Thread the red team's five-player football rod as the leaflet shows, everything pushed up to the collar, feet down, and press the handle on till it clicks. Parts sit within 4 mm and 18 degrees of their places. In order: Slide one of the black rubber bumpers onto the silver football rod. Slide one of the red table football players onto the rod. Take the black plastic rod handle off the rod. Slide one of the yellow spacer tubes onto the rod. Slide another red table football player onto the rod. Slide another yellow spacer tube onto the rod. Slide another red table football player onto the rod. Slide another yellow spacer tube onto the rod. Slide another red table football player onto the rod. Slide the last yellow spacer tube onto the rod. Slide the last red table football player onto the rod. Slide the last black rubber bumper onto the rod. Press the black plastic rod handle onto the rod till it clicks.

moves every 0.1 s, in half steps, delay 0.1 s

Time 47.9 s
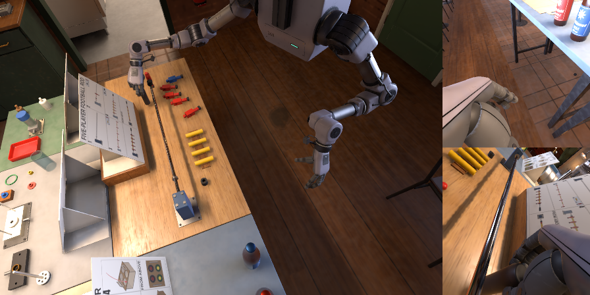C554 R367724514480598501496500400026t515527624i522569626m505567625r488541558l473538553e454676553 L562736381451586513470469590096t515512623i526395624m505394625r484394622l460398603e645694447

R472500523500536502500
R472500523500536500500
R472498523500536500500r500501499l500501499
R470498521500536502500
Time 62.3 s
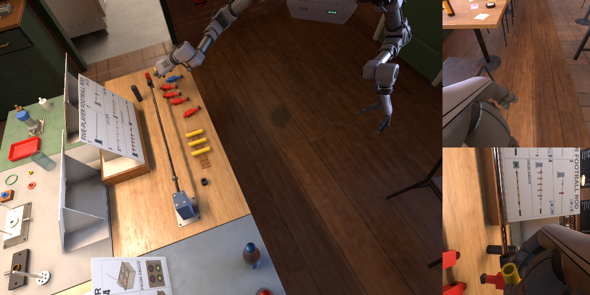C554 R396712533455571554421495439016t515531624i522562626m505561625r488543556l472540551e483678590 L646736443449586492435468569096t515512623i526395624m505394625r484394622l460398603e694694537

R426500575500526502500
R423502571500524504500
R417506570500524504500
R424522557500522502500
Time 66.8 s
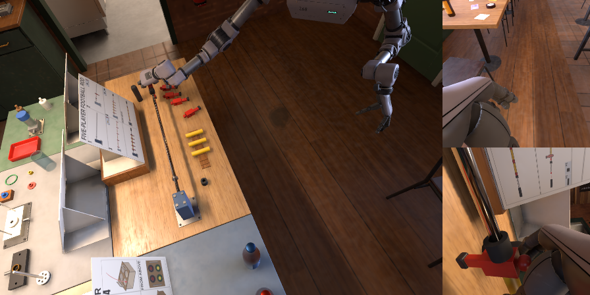C554 R378724526474574562406493468044t515517624i523576626m505576625r489540565l473538558e482682547 L646736443450586492435469569096t515512623i526395624m505394625r484394622l460398603e694694537

R500496500
R500478502l500500501
R501456506
R509438507494504503500
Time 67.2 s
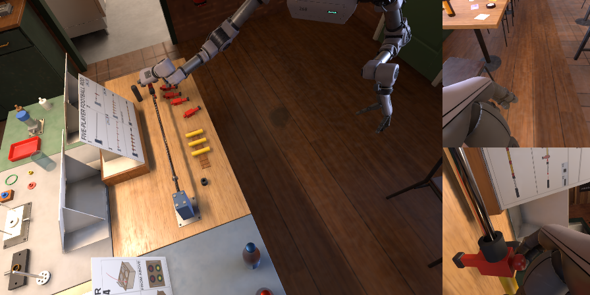C554 R378719527473574562406493468045t515517624i523576626m505576625r489540566l473538559e481682549 L647736443450586492435469569096t515512623i526395624m505394625r484394622l460398603e694694537

R522434500485510505500
R535454491477516506500
R542480482473520505500
R546496480471522507500
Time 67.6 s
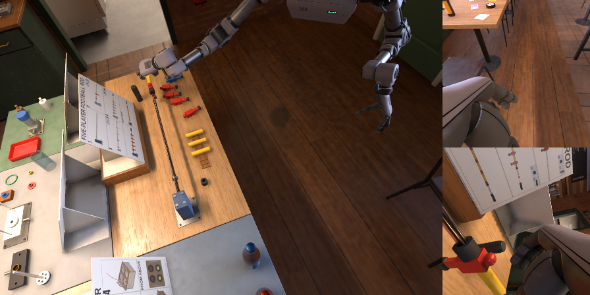C554 R385709525476582552403484479045t515517624i523576626m505576625r489540566l473538560e482683557 L646736443450586492435469569096t515512623i526395624m505394625r484394622l460398603e694694537

R546500480471522507500
R548504481469524507500
R548508479469524507500
R548512479471522507500
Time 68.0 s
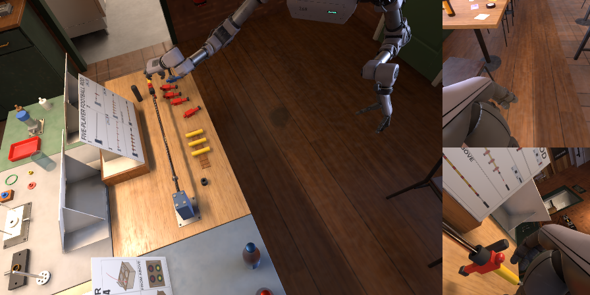C554 R394710520478590539403477498045t515517624i523576626m505576625r489540566l473538560e484686560 L646736443450586492435469569096t515512623i526395624m505394625r484394622l460398603e694694537

R546514480471522507500
R546516480471522507500
R548516479471522507500
R548516481471522507500
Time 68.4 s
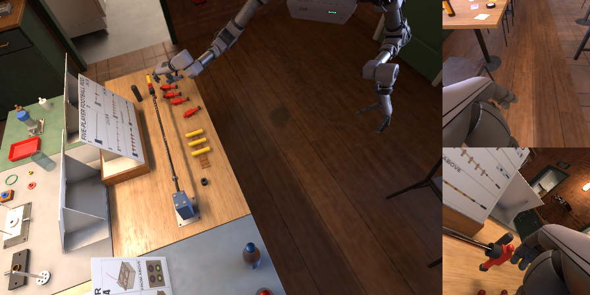C554 R404713515477595522406473519045t515517624i523576626m505576625r489540566l473538560e489691562 L646736443450586492435469569096t515512623i526395624m505394625r484394622l460398603e694694537

R548518481471522507500
R546518480471520507500
R548518479471520507500
R548520481471522507500
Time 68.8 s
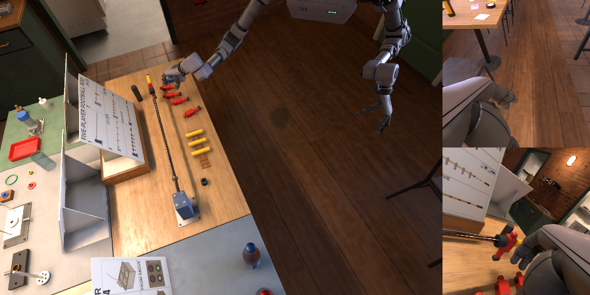C554 R416718509472596502413474542045t515517624i523576626m505576625r489540566l473538560e497697563 L646736443450586492435469569096t515512623i526395624m505394625r484394622l460398603e694694537

R546520480471522507500
R548520481471522507500
R548522479471522507500
R548526479471522509500
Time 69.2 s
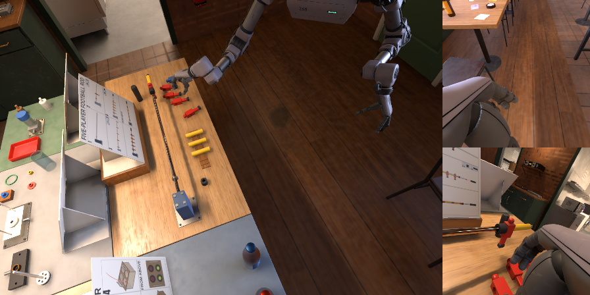C554 R426722504466593487424481561045t515517624i523576626m505576625r489540566l473538560e506702561 L646736443450586492435469569096t515512623i526395624m505394625r484394622l460398603e694694537

R548528479471520509500
R550534481469520507500
R548540479469522507500
R544548478471522507500
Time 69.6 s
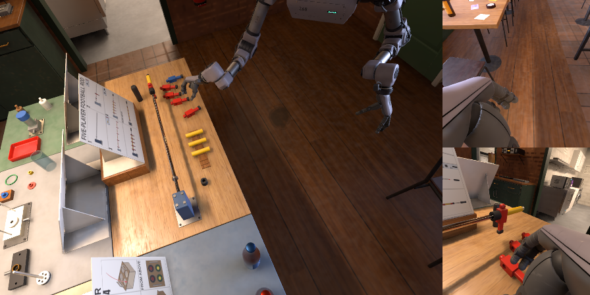C554 R436729499456586473436492576045t515517624i523576626m505576625r489540566l473538560e518707559 L646736443450586492435469569096t515512623i526395624m505394625r484394622l460398603e694694537

R537552476475518508500
R518550478483512504500
R498542484492506501500
R491522491496502502500
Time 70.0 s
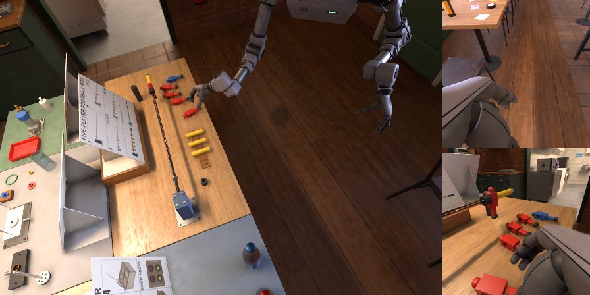C554 R440738495450580467444499583045t515517624i523576626m505576625r489540566l473538560e525709556 L647736443450586492435469569096t515512623i526395624m505394625r484394622l460398603e694694537

hold
hold
hold
R492510499500498498500
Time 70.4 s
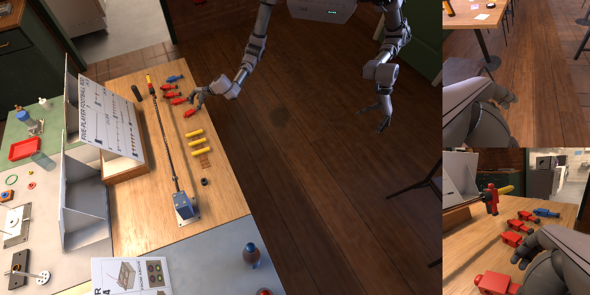C554 R440740494450580466444500583045t515517624i523576626m505576625r489540566l473538560e525709555 L647736443450586492435469569096t515512623i526395624m505394625r484394622l460398603e694694537

R486520499500496498500
R484524494
R485526490
R487524489
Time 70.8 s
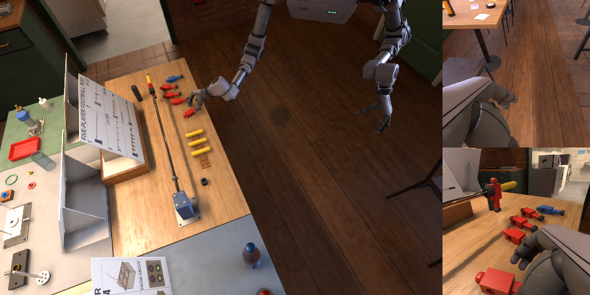C554 R437744493451580465442500582045t515517624i523576626m505576625r489540566l473538560e524709555 L646736443450586492435469569096t515512623i526395624m505394625r484394622l460398603e694694537

R489518491
R492512495
hold
R500500500
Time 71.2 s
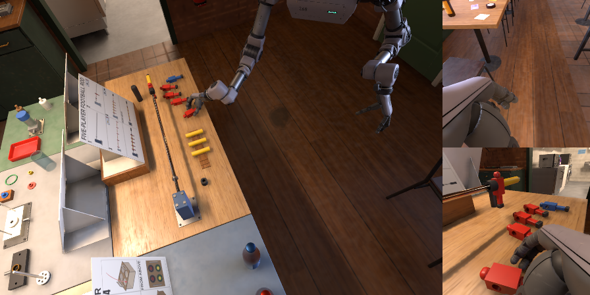C554 R435748492451580465443500582044t515517624i523576626m505576625r489540566l473538560e522708552 L646736443450586492435469569096t515512623i526395624m505394625r484394622l460398603e694694537

hold
Rt500502500i500497500m500499500
Rt500505500i499494500m500495500
Rt500509500i499491500m500492500
Rt500511500i499494500m500490500
Rt500504500i499494499m500495500
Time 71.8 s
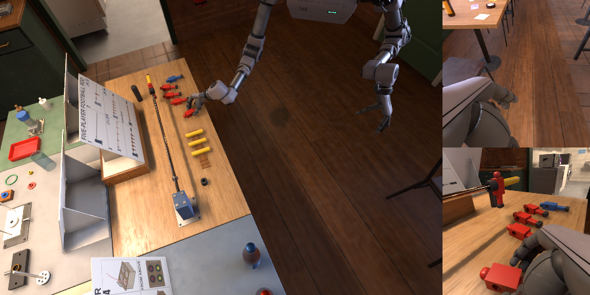C554 R435748492451580465443500582032t515523624i522569626m505570625r489540566l473538560e522708552 L646736443450586492435469569096t515512623i526395624m505394625r484394622l460398603e694694537

Rt500499500i500496500m500496500
Rt501505499i500496499m500498499r500500499l500500499
Rt502513496i500494498m500496498r500500497l500500497
R502498500t502519495i499493498m500495498
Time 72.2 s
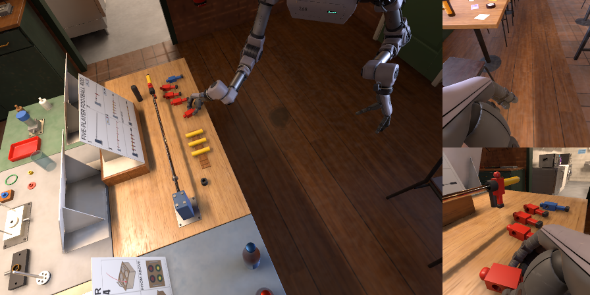C554 R435748492451580465443500582027t515524624i522566625m505567625r489540566l473538559e522708552 L646736443450586492435469569096t515512623i526395624m505394625r484394622l460398603e694694537

R509484507t501512497i500495499m500497499r500500497
R516468518t501510498i500494499m500496499r500500497l500500498
R508456537500502502500l500500498
R493450554500504504500t501511498i499493498m500495498r500500497l500500498
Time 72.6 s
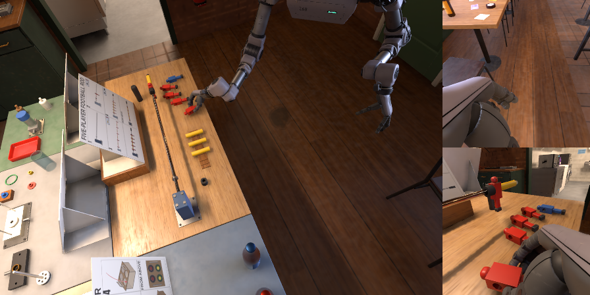C554 R437743494451580465443501582026t515526624i522567626m505567625r489540561l473538556e523708554 L647736443450586492435469569096t515512623i526395624m505394625r484394622l460398603e694694537

R465458567500508504500t501513497i499492498m500494498r500501497l500500498
R442472573500510502500t501515496l500501498
R432478574498510504500t501513497r500501498l500501498
R432478574498508504500t501511497i500494498m500495498r500501498l500501498
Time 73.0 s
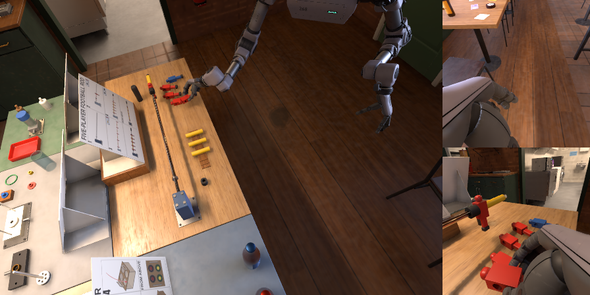C554 R427734511446578468448500586026t514526624i522567625m505567625r488541558l473538553e513705571 L646736443449586492435469569096t515512623i526395624m505394625r484394622l460398603e694694537

R432480576500510504500t502510497m500496498
R435480572500510504500t502511497m500495498r500501499l500501499
R435480572498510504500t502513497i499493499r500501499l500501499
R432480574498510504500t501511498i500494499m500496499l500501499
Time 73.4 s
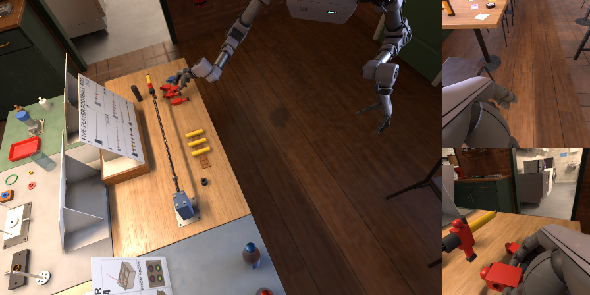C554 R414731525442576470453500588026t515526624i522566625m505567624r488542556l472539551e502698581 L647736443449586492435469569096t515512623i526395624m505394625r484394622l460398603e694694537

R432480574500510502500
R432480576500510502500t501512497i499493498m500495498
R435480572498508504500t501514497i499492498m500494498
R434480576498508504500t502516496i499491498m500493498
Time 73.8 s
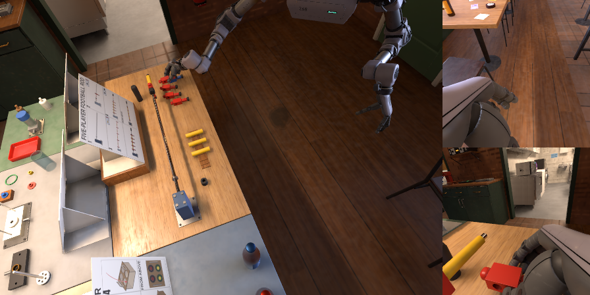C554 R399727541439574473460500592026t514526624i522566625m505567625r488543556l472540551e491685593 L646736443449586492435469569096t515512623i526395624m505394625r484394622l460398603e694694537

R432480574500510504500
R431480565500510504500
R431488543498508502500t502515496
R431496523
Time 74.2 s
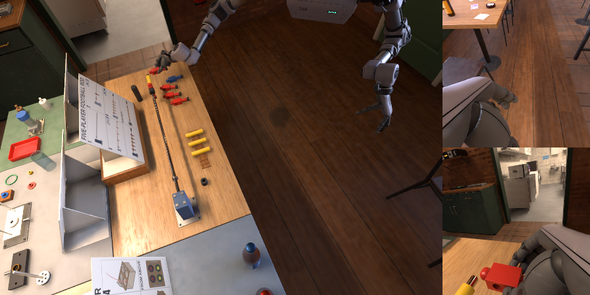C554 R384722556435572477466500594025t514527624i522566626m505567625r488543556l472540551e482671599 L646736443449586492435469569096t515512623i526395624m505394625r484394622l460398603e694694537

R443504502500502502500
R459508488
R481506488
R495502493
